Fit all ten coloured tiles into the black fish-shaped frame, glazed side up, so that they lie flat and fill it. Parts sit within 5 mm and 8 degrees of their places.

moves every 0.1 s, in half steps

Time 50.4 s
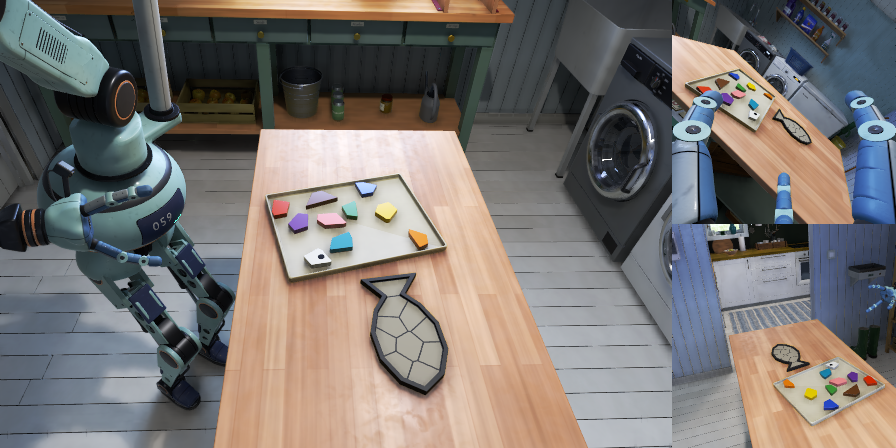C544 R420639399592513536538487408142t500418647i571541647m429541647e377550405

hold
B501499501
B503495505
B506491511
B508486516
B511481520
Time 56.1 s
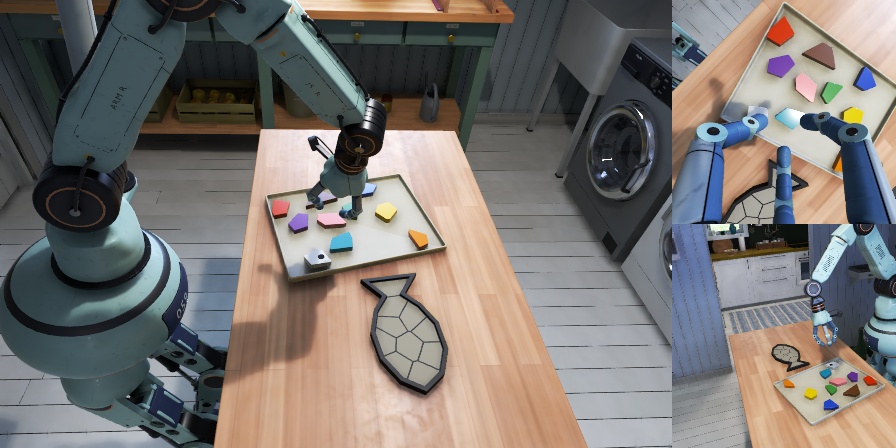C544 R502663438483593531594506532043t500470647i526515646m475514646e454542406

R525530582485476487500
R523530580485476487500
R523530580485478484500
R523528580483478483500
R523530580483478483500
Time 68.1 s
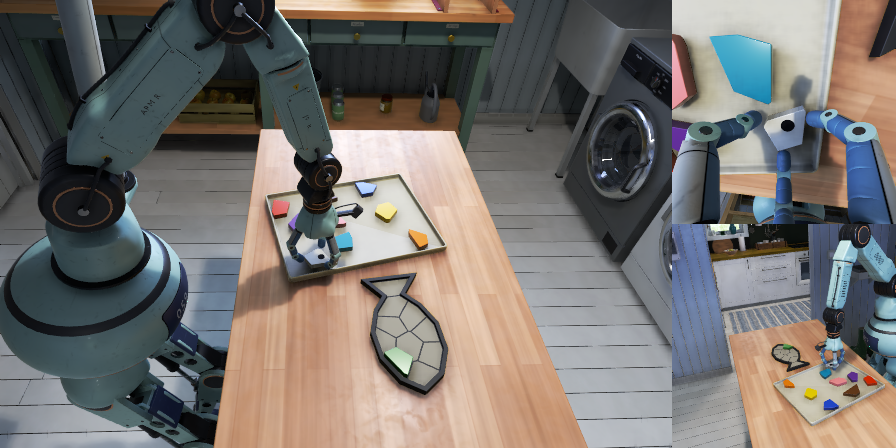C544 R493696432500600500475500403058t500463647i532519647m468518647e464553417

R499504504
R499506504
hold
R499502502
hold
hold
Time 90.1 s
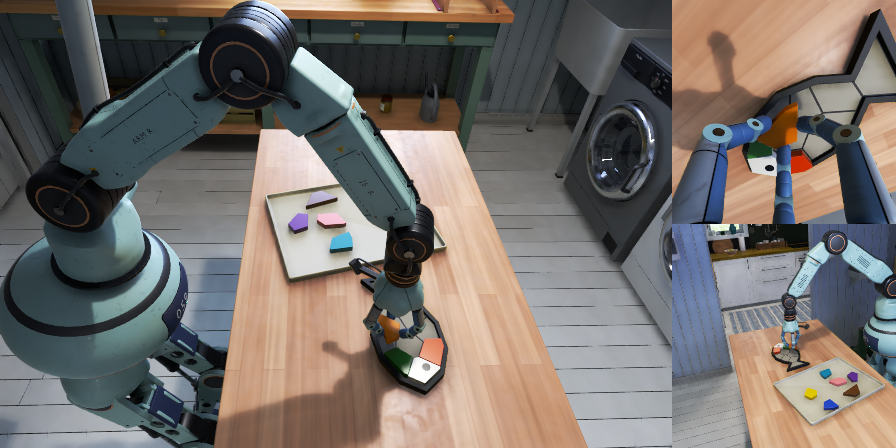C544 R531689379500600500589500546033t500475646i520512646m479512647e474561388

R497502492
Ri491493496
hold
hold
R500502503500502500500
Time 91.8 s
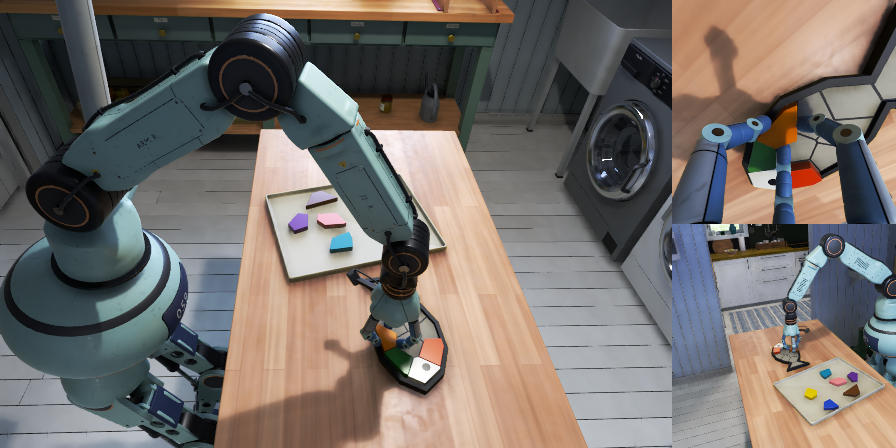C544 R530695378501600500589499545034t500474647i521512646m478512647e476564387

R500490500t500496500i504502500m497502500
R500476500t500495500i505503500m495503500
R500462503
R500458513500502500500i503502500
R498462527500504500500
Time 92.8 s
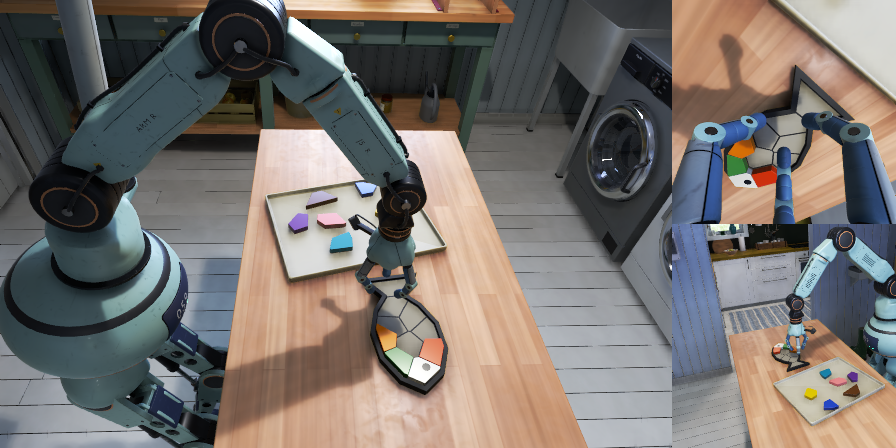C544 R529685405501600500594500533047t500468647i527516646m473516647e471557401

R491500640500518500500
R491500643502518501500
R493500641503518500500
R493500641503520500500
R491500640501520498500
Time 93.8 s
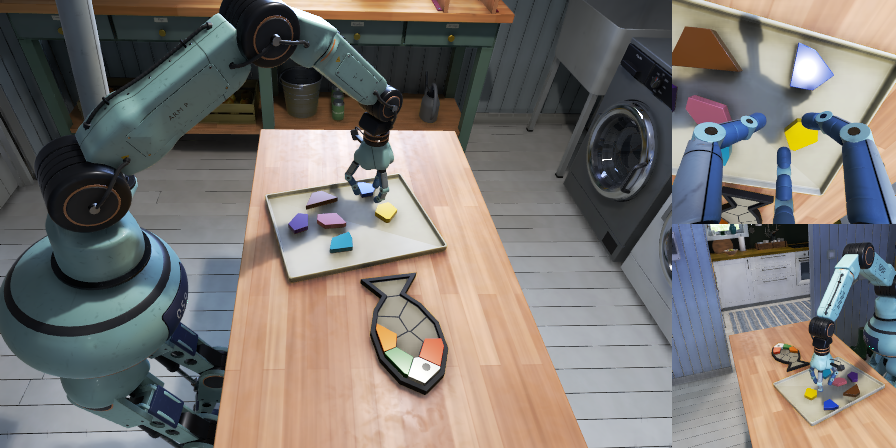C544 R525686482500600499600500499047t500468647i527516646m473516647e469572440

R493512594503512500500
R496508557503508500500
R499504526
R501502508
hold
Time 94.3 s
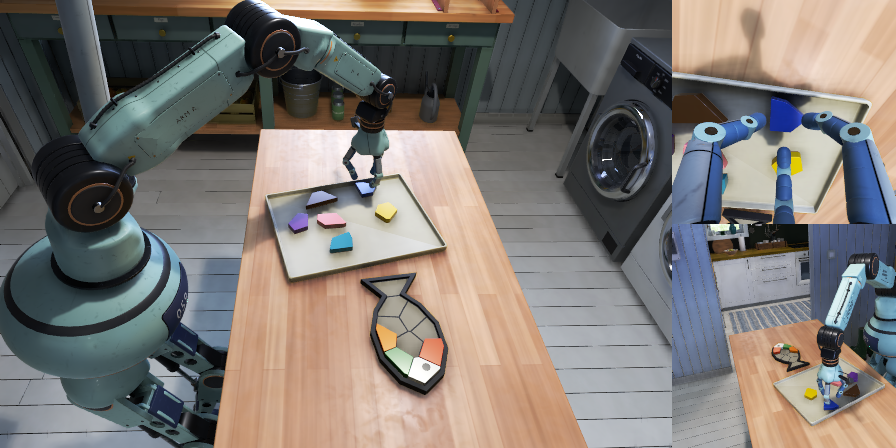C544 R524688496501600500600499492047t500468647i527516646m473516647e469580447

hold
hold
R501502498t500498500i502501500m498501500
R501508498500498500500
R500520500
R500530500
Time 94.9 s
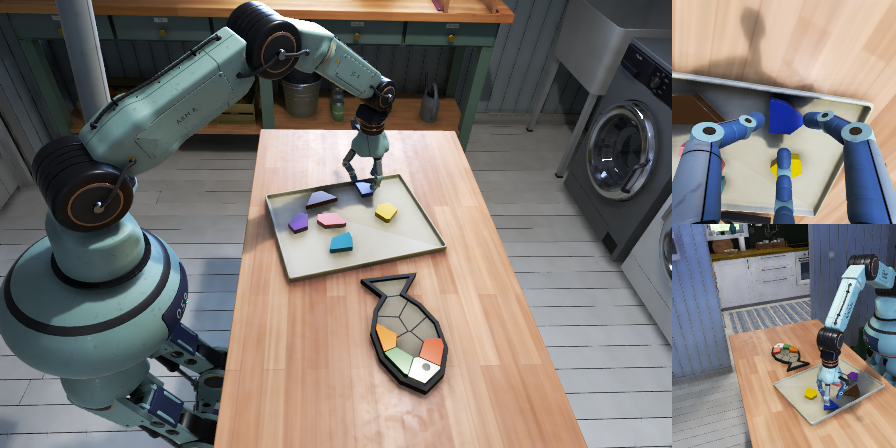C544 R525690496501600500600499493050t500467647i529516646m471516647e469581448

R500534500
R500534500
R500522500
R500512500
hold
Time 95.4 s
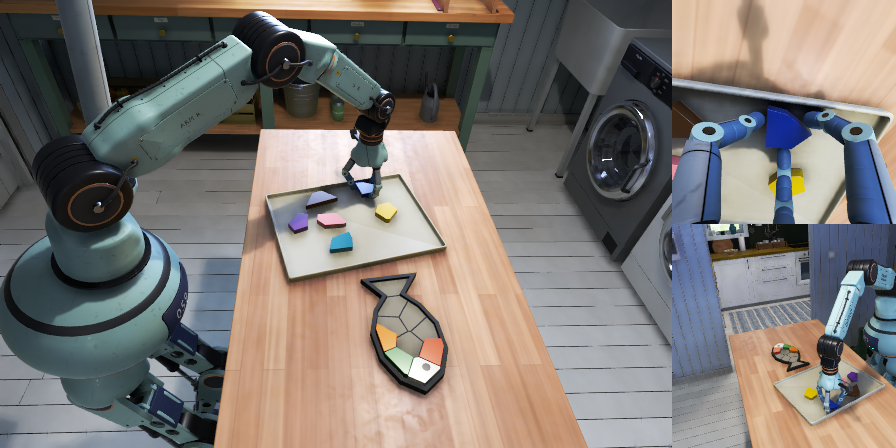C544 R525697496500600500600500493051t500466647i529517646m471517647e471585449

R500502500
hold
hold
Rt500505500i496498500m505497500
hold
Rt500505500i496498500m505497500
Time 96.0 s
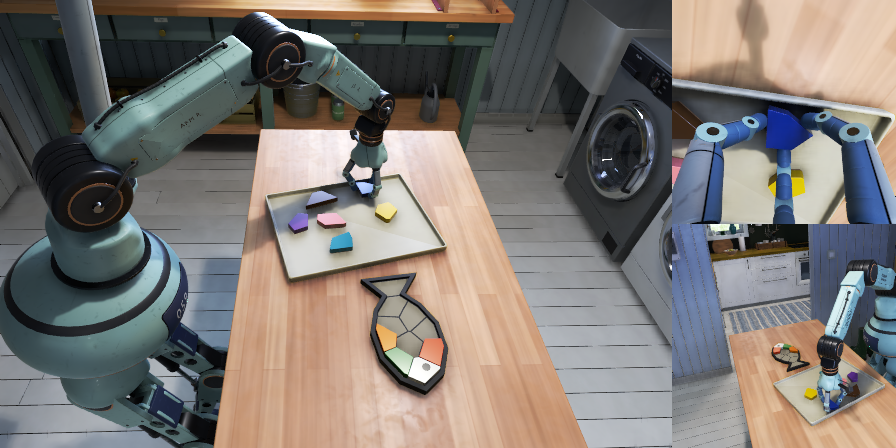C544 R525698496501600500600499493044t500470647i526515647m474515647e471585449

Rt500505500i496498500
Rt500502499i497499499m504498498
Rt500505498i493496498m508495497
Rt500508497i489493496m513493495
Rt500509497i489493496
R500498500
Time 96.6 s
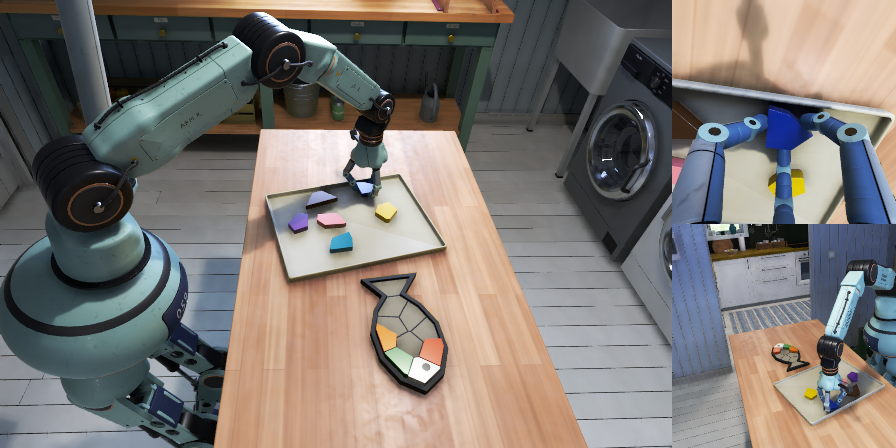C544 R525698496501600500600499493041t500472647i525514647m476514647e471585449

R500494500
R500486500
R500470500
R500454497
R502448488500504500500
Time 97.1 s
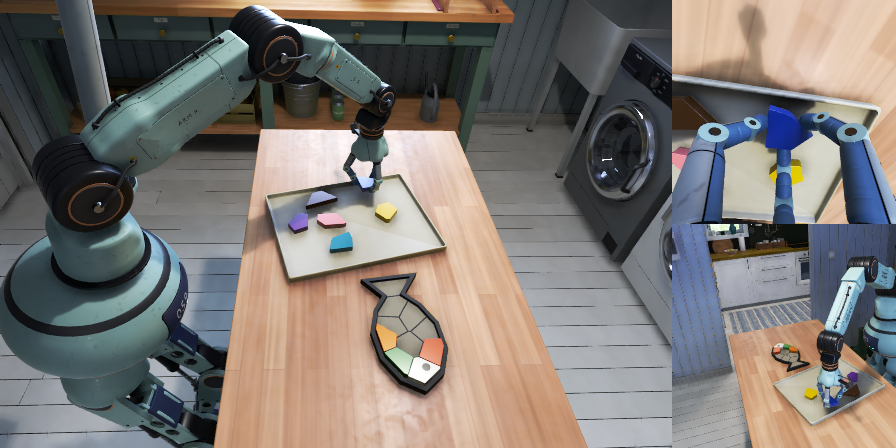C544 R525691496501600500600499493040t500472646i525514647m476514647e469581448

R506454474500508500500
R515470442500516500500
R523486409499526502500
R528496384499534502500
R531500371500538500500
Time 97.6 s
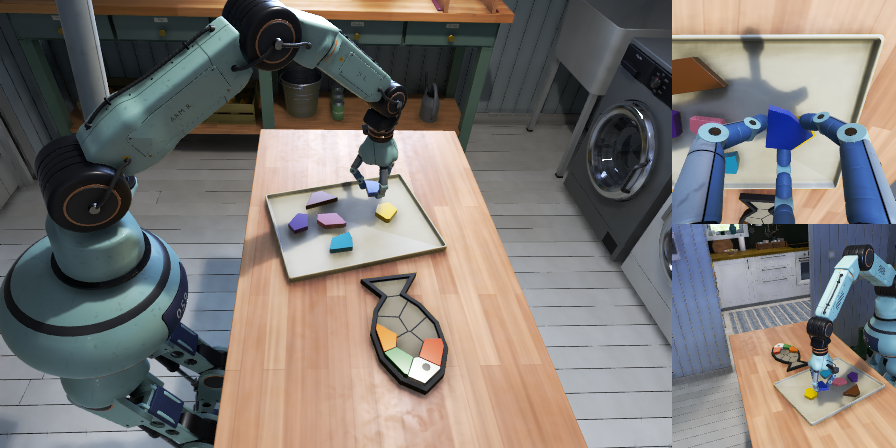C544 R529685477500600500597500474040t500472646i525514647m476514647e471571437

R532500367500538500500
R532500367499540502500
R532500367499540502500
R532500367498538499500
R531498366498538499500i489495495
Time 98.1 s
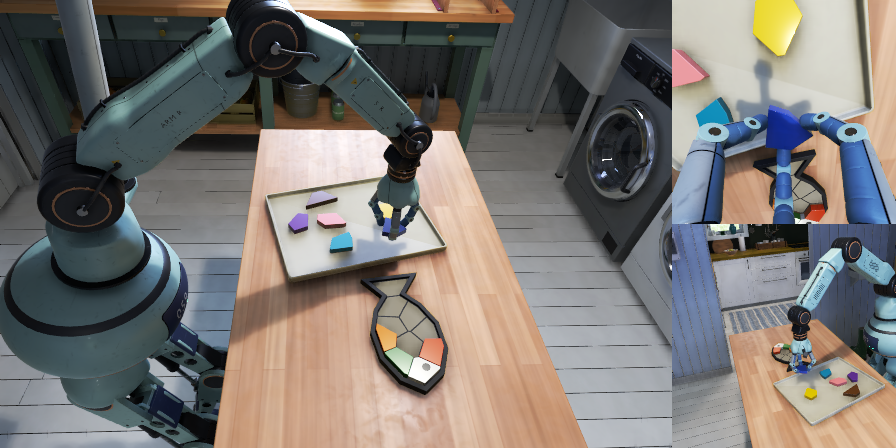C544 R537685441500600500581500441040t500472646i525514647m476514647e475566418

R531500366498538499500
R532504367500540500500
R532508367499540502500
R532512367497538500500
R531516371498538499500
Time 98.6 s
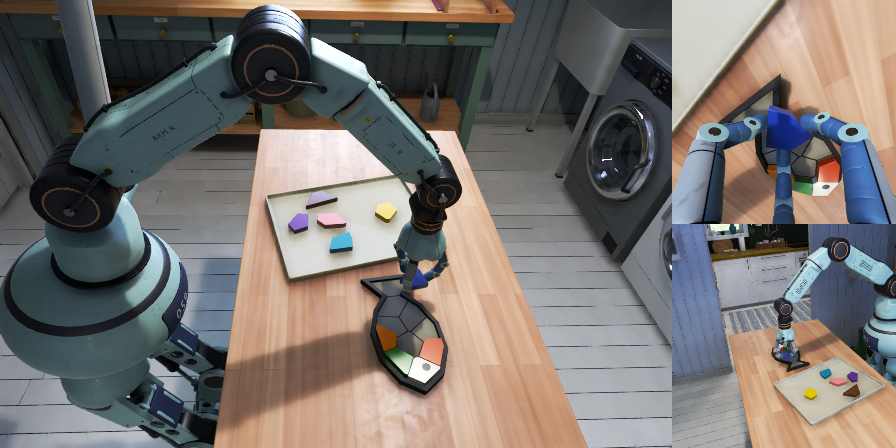C544 R545686404500600500554500416040t500472646i525514646m476514647e479567400

R527516389498532499500
R520516412498526499500
R513510445498516499500
R506504474500508500500
hold
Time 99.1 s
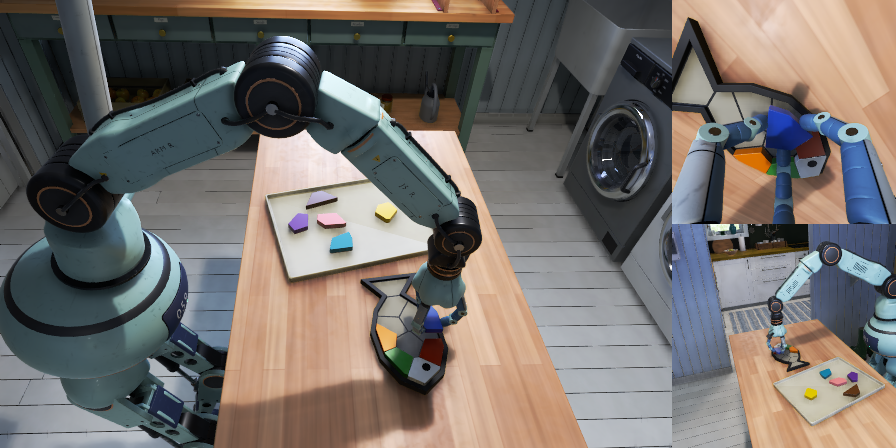C544 R550689384500600500535500406040t500472646i525514646m476514647e482572390

hold
hold
hold
R500502500498496496500
R497506500497494492500i490494496m513495495
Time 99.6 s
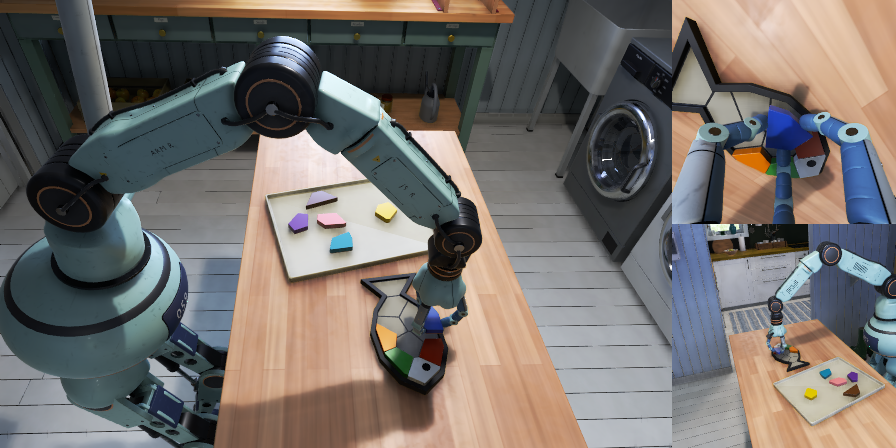C544 R550690384502600500536499407040t500472646i525514646m476514647e482572390

R497512500498494490500
R497520500
R498524499500498497500
R500524500
R500516500
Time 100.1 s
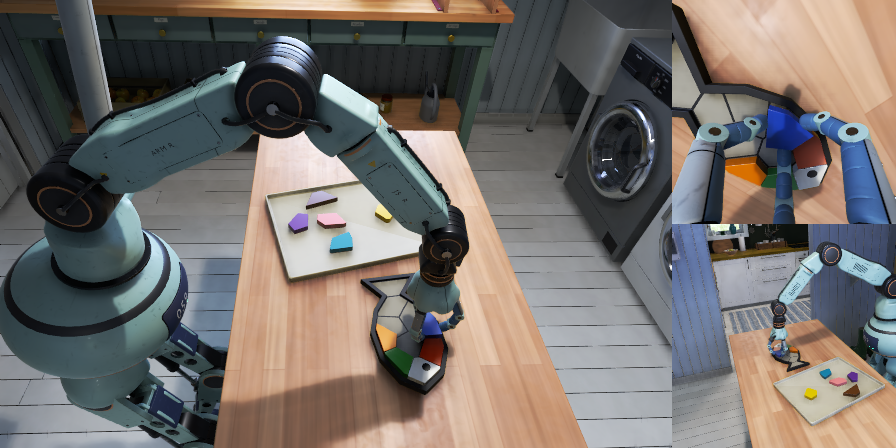C544 R550695384506600499539496408040t500472646i525514646m476514647e482573391

R500508500
R500504500
Ri489495496m512494495
hold
hold
R500500500t500504498i494498498m506497498
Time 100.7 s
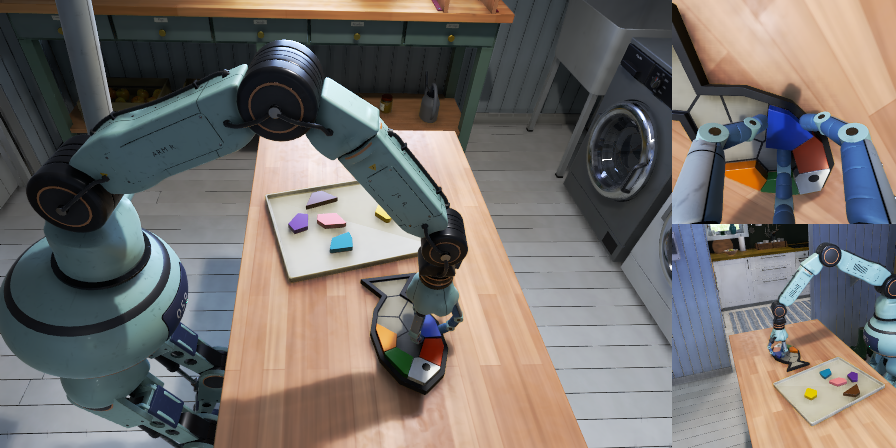C544 R550696384506600499539496408040t500472646i525514646m476514646e483574390

R500498500t500499500i500499500m501500500
R500496500t500498500i502501500m498501500
R500490500t500496500i503502500m497502500
R500474500t500494500i505503500m494503500
R500460503m495503500
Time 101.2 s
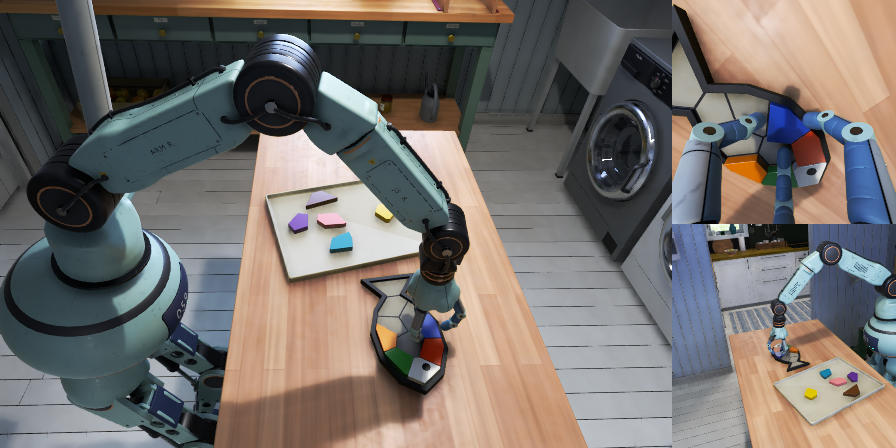C544 R550693384507600499539496408049t500467646i529516646m472516647e482572391

R498456512i502501500m497502500
R495460527500502500500
R490474565500504503500
R484488599500506503500
R482496626500508503500
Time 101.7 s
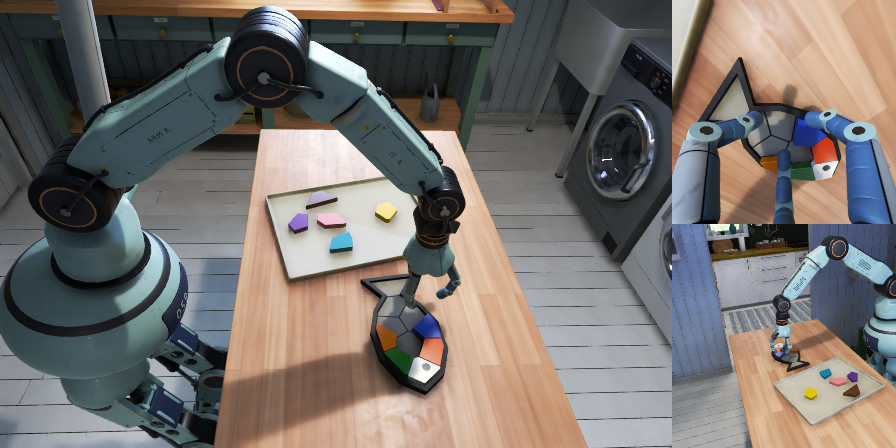C544 R548685397506600498536496407055t500465646i531517646m469518647e478566397

R480500638502510504500
R477502644503510503500
R476502645503508503500
R475502647502508504500
R478506646502510504500
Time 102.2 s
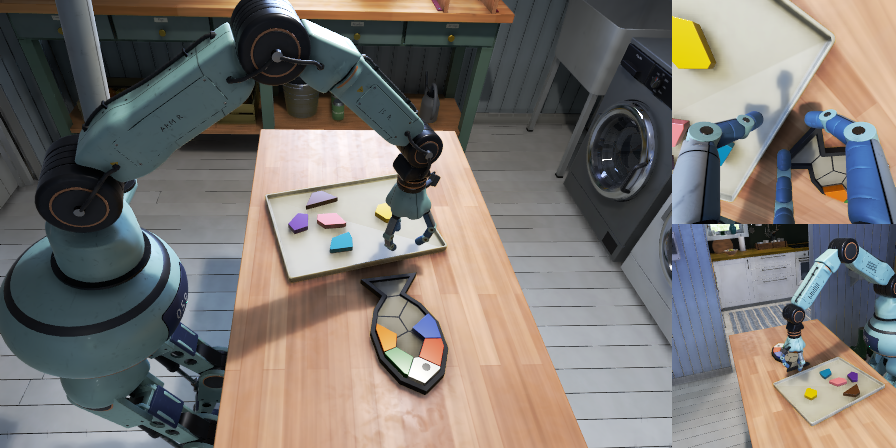C544 R542685436503600499528498404055t500465646i531517646m469518647e476567416

R479510642502510501500
R478514639502508501500
R480512622502506501500
R483512596503506503500
R491508560
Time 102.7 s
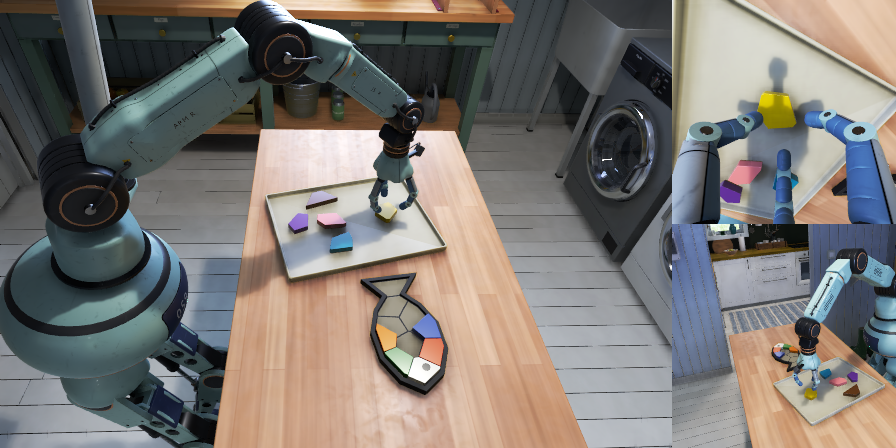C544 R536688472500600500521500402055t500465646i531517646m469518647e475576434

R497504529502502501500
hold
hold
hold
hold
R500504500t500499500i501501501m499500500
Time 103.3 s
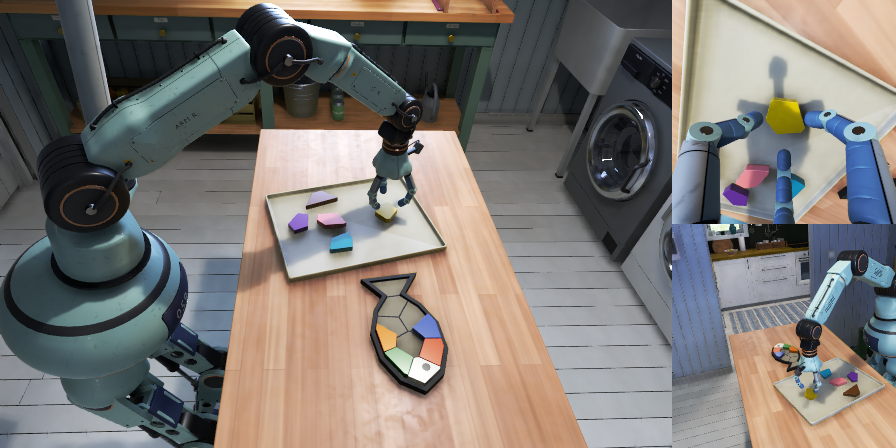C544 R536688474500600500520500402055t500465646i531517646m469518647e475577436

R500508500
R500518500
R500528500
R500534500
R502532501
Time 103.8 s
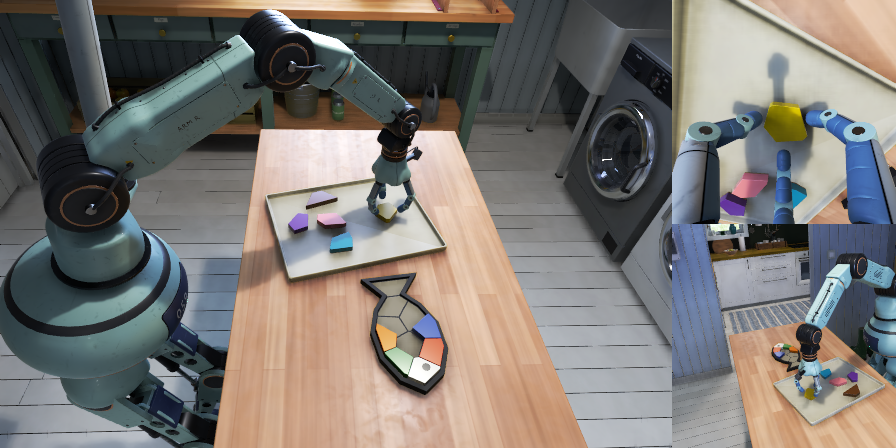C544 R536693474500600500520500402057t500464647i532518647m469518647e476581437

R500524500
R500512500
hold
hold
hold
Rt500505500i495497500m505497500
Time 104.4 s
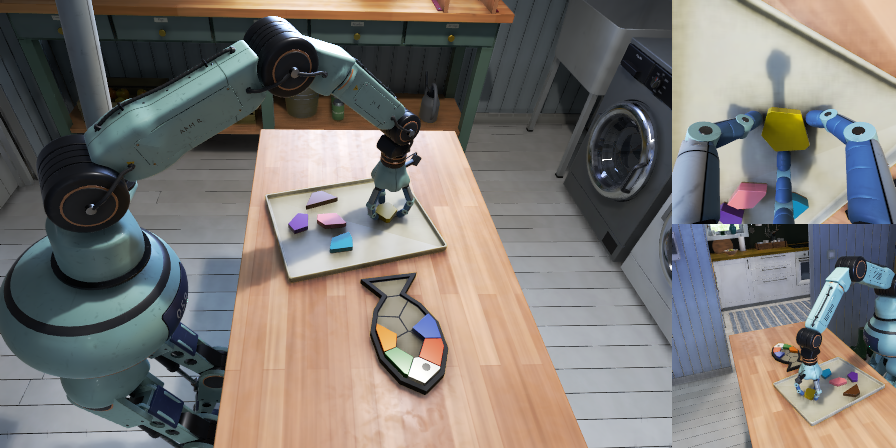C544 R536697474500600500520500402057t500464647i532518647m469518647e477583437

hold
Rt500505500i495497500m505497500
Rt500501500i498499499m502499499
Rt500504499i494497498m506497498
Rt500507497i490494496m510494496
Rt500509497i488493496m512493496
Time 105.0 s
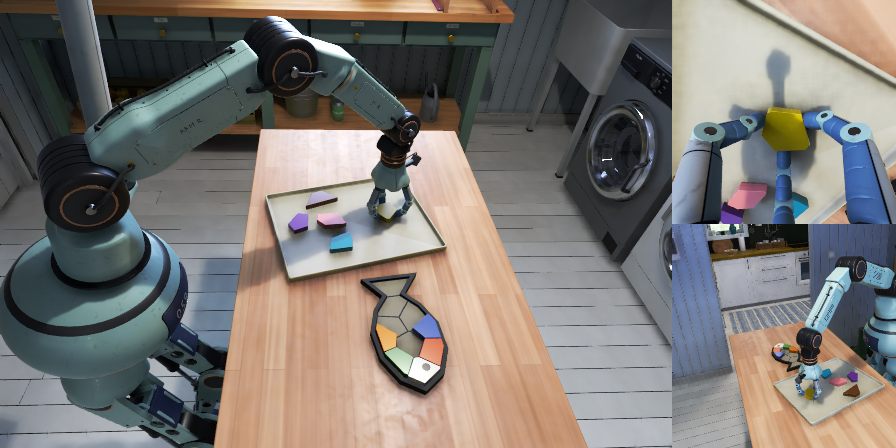C544 R536697474500600500520500402048t500468646i528516647m473515646e477583437

Ri488493496
R500498500
R500492500m511494496
R500478500
R500460500
R501450493
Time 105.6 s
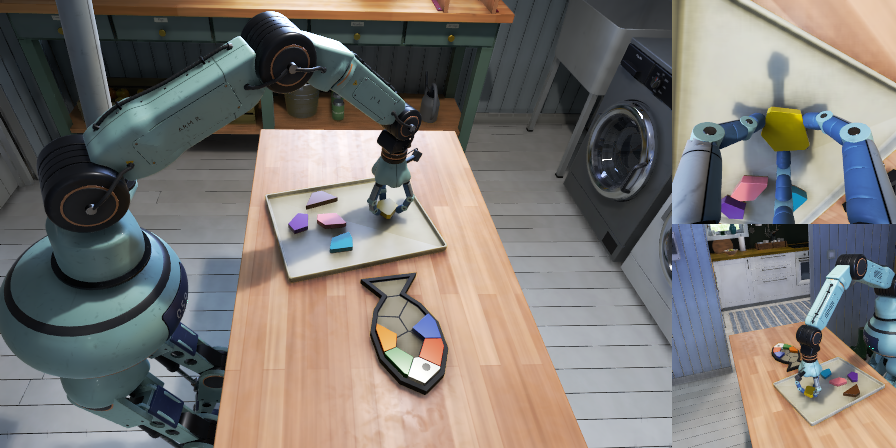C544 R536694474500600500520500402047t500468646i528516647m473515646e476580436

R501450483498498499500
R502462457
R503480426496498499500
R505492396493496499500
R507498377491494498500
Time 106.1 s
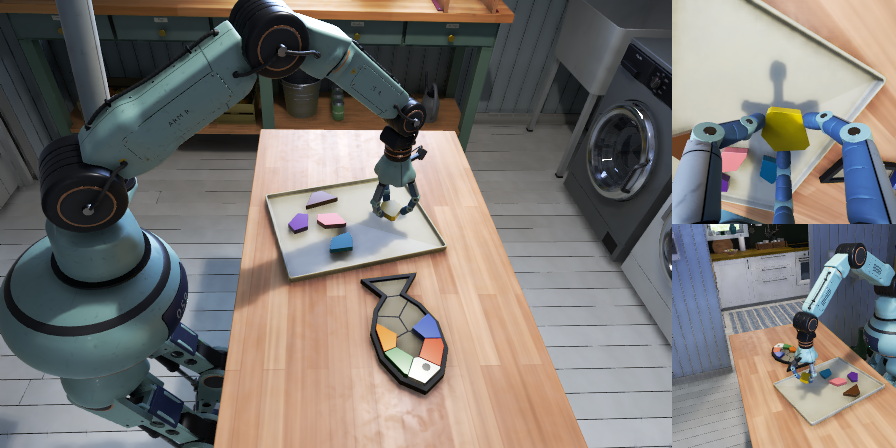C544 R537685458502600497522497403047t500468646i528516647m473515646e474570428

R507500369491494498500
R506500366491494498500
R506500366491494498500
R506500366491494498500
R506500366491494498500
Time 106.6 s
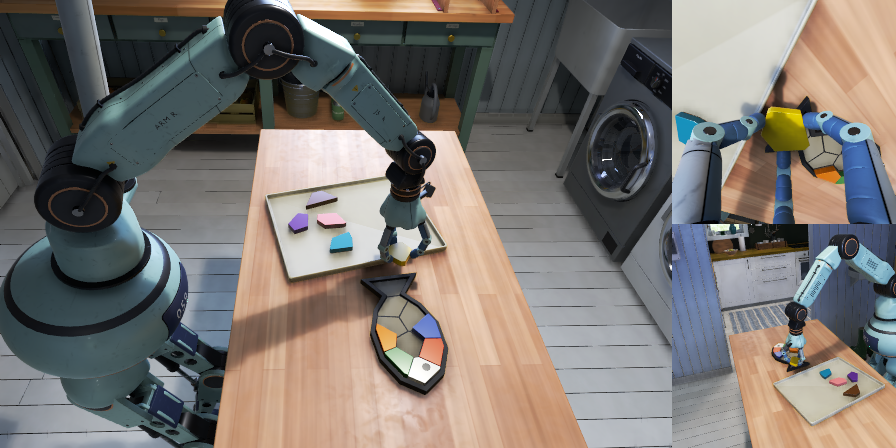C544 R538685425504600491527490404047t500468646i528516646m473515646e474563412

R505502368491496498500
R507506369491496498500
R506510366490494499500
R505512378490494499500
R506510397491496498500
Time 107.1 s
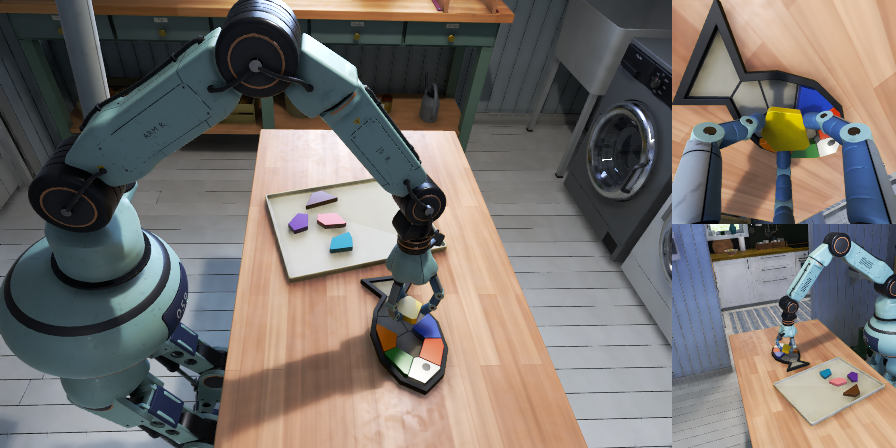C544 R539687389506599484532483407047t500468646i528516646m473515646e476562397

R503508429
R501506462
R502502486498498499500
hold
hold
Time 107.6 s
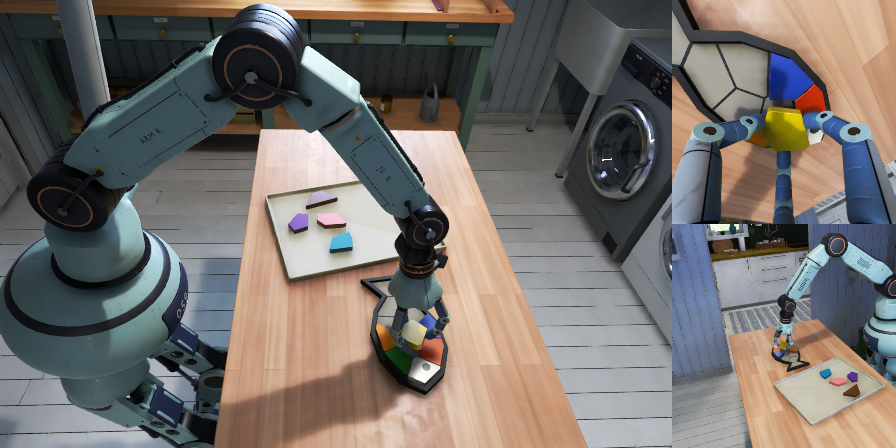C544 R540688376507598481534480408047t500468646i528516646m473515646e476563392

hold
R500502500
R499506502499498502500
R499512502499496502500
R499518502
R500522500
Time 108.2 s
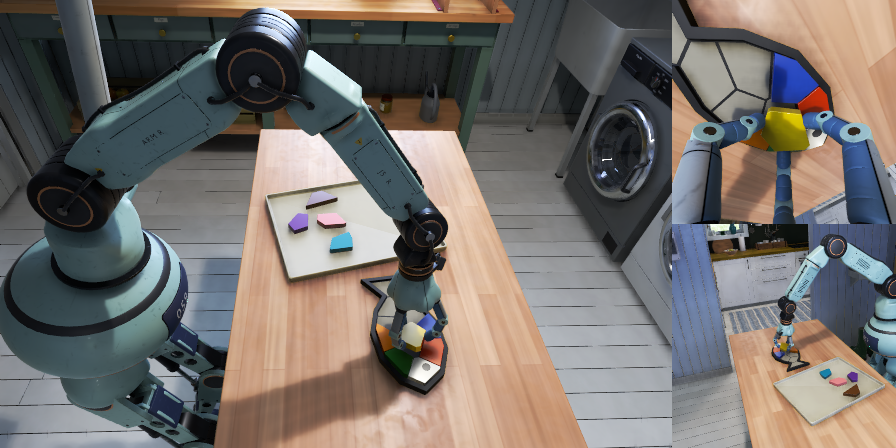C544 R540691376507598481536480409047t500468646i528516646m473515646e477565392

R500520500
R500514500i489492496
R500508500
hold
hold
Rt500504499i495496499m505497499
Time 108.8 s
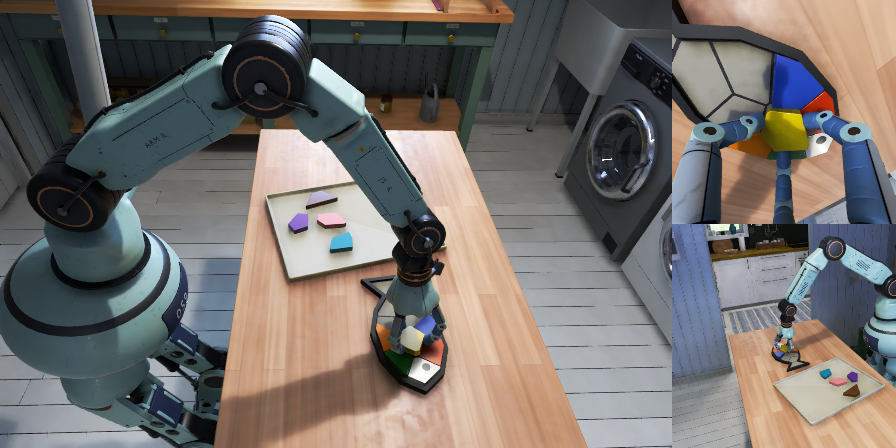C544 R540694376507598481536479409047t500468646i528515646m473515646e479567392

R500500500t500501500i499500500m500500501
R500498500t500498500i502501500m498501500
R500494500t500496500i503502500m497502500
R500480500
R499466502t500499500i502501500m497502500
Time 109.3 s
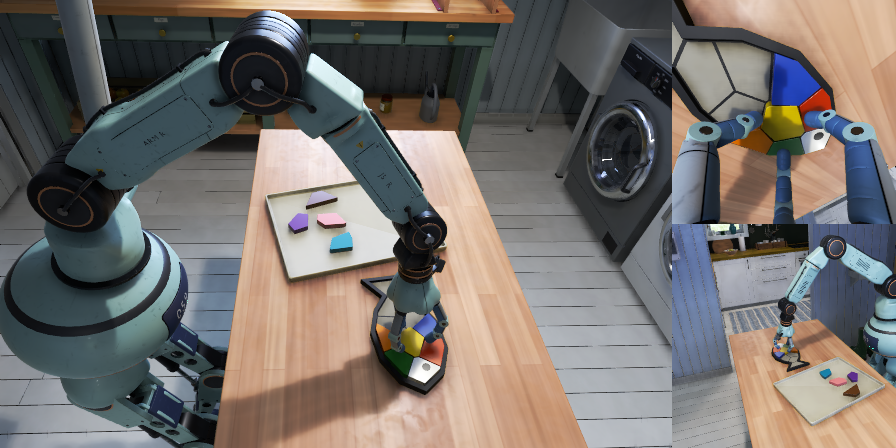C544 R540691376507598481536479409055t500464647i531517647m470517647e478565392

R492464509500498500500t500499500
R483468523502494501500i501501500
R464480551503486503500
R447490578503480505500
R433496598505476507500
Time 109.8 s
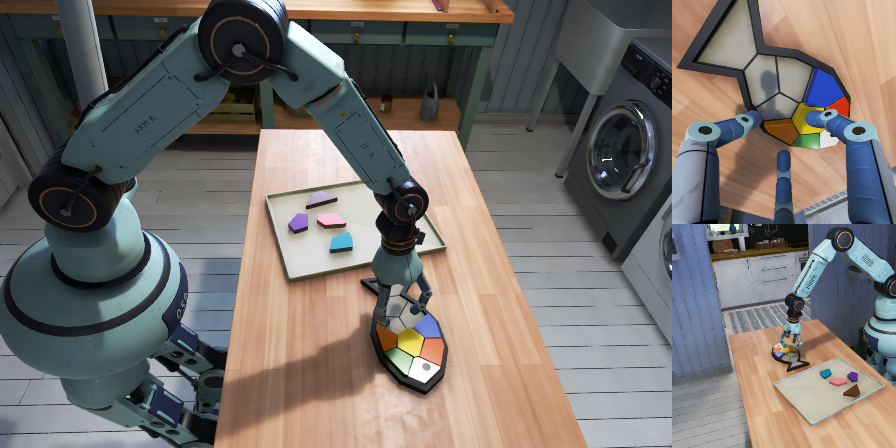C544 R531685389507598483547482413058t500463647i532518647m468518647e471557397

R423498608506472508500
R420500613506470508500
R420500613506472508500
R421500614506472508500
R421502614509470508500
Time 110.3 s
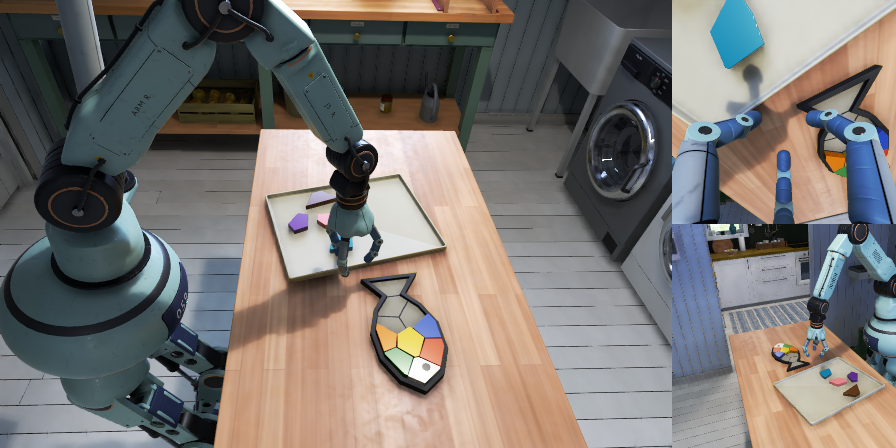C544 R511684417505599489567489427058t500463647i532518647m468518647e462550410

R420504613509470508500
R418506614508470506500
R420510613509472505500
R422514613509472505500
R433514598507474504500
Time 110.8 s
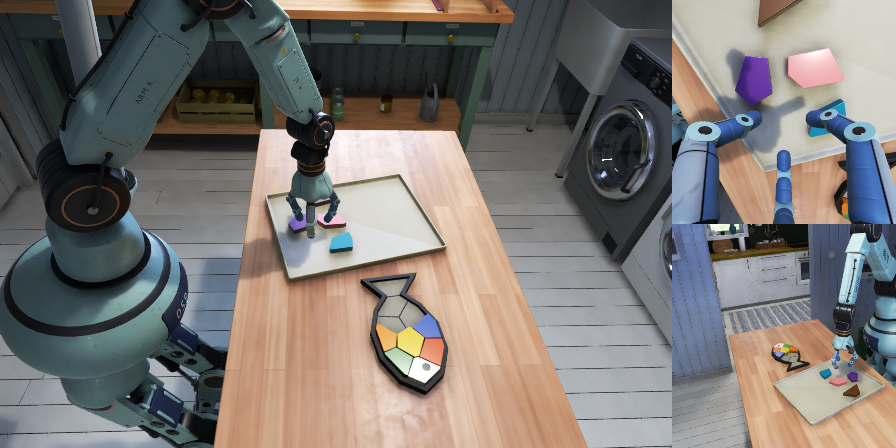C544 R488687451502600497586497450058t500463647i532518647m468518647e455548424

R445512580507480504500
R466510550505488504500
R485506521503494503500
R496502507
hold
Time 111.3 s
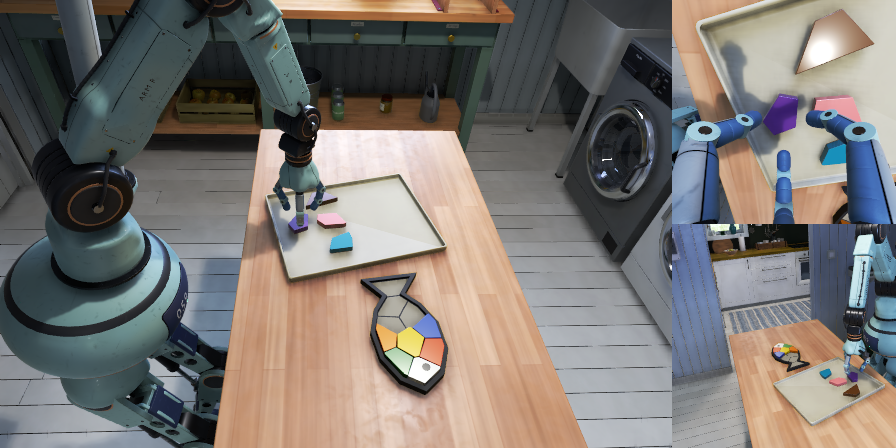C544 R482688460501600500590499457058t500463647i532518647m468518647e453549430

hold
hold
R497504500t500502499i497498499m504498499
R497508500t500506499i492496498m508496498
R499518502t500502500i497499500m503499500
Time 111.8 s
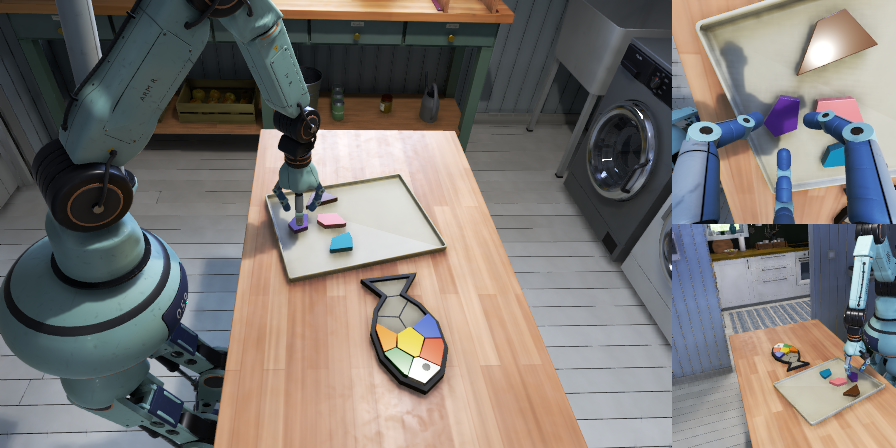C544 R481690460500600500590500457048t500467646i527516646m473516646e453550431

R499528502t500504500i495497499m505497499
R499534502t500498501i503501501m497502501
R500532500
R500524500
R500512500
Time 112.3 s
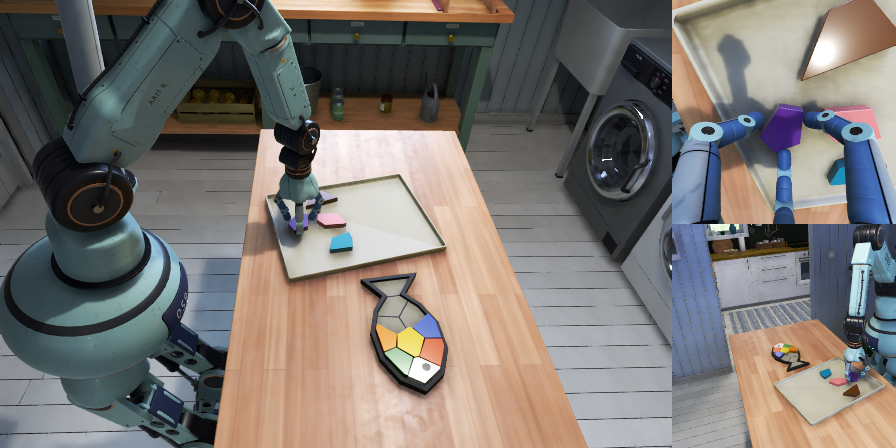C544 R481697460500600500590500457052t500466647i529517646m471517647e457555434

hold
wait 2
Rt500505500i496498500m504497500
hold
Rt500505500i496498500m504497500
Rt500505500i496498500m505498500
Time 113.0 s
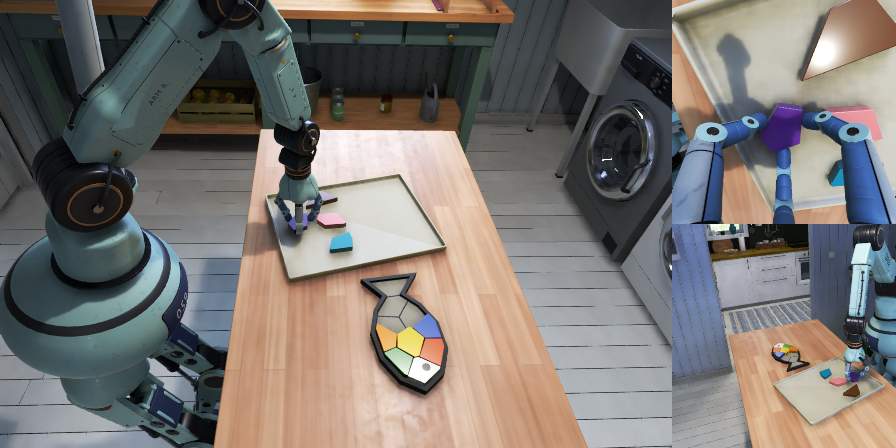C544 R481697460500600500590500457045t500470647i527515647m473515647e457555434

Rt500502499i497499499m503499499
Rt500505498i493496497m507496497
Rt500508497i489493496m511493496
Rt500509497i489493496m511493496
R500498500i490494496
R500492500
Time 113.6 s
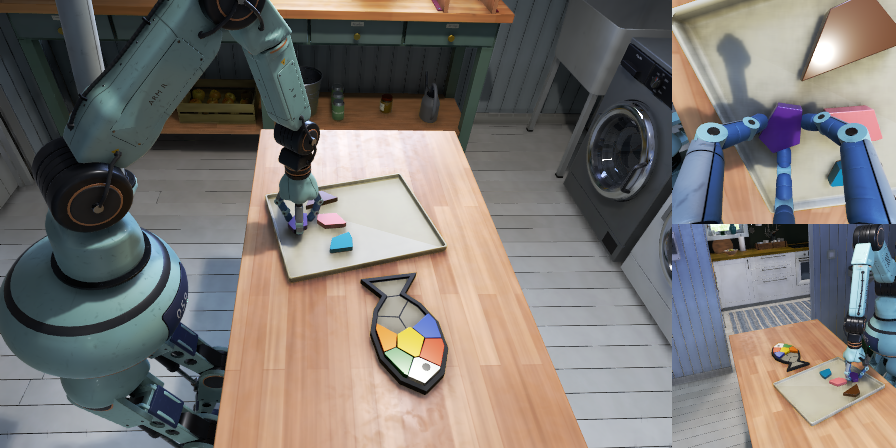C544 R481697460500600500590500457042t500471646i525514646m475515646e457555434

R500478500
R500460500
R504450495500496500500
R509450487499490502500
R526464464496478502500
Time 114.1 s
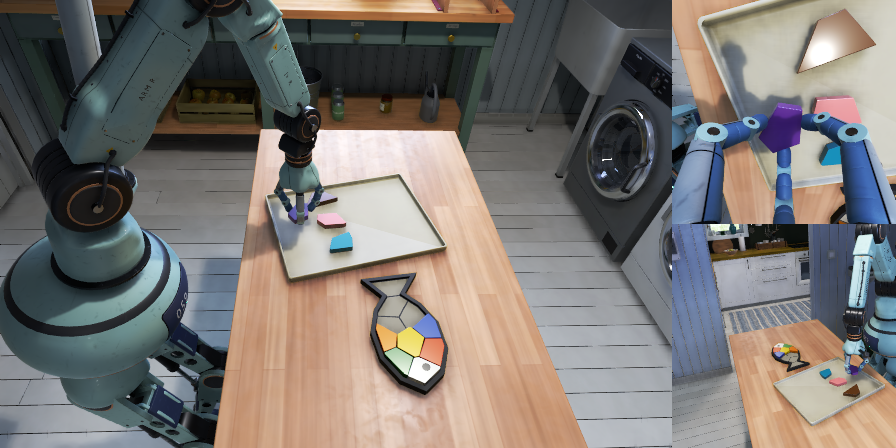C544 R482687459500600500592500460042t500471646i525514646m475514646e452548429

R549482434495462503500
R569492409493446505500
R581498393492438506500
R585500385492432509500
R586500384492430509500
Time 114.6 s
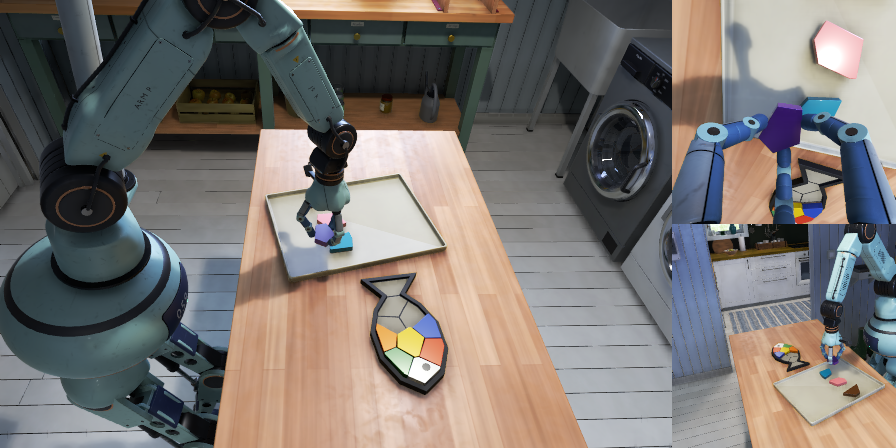C544 R500685434496600494600504508042t500471646i525514646m475514646e460549417

R589502384492430509500
R588506381494430510500m509493496
R587510382494430513500
R587514382494430513500
R580514394495436512500
